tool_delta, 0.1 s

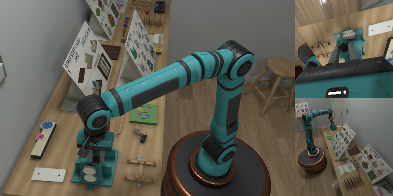R -106 823 596, 0 100 0, -100 0 6, 27. Camera 1783, 6 66 75, 100 -9 0

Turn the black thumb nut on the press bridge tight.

R500501499500500502515
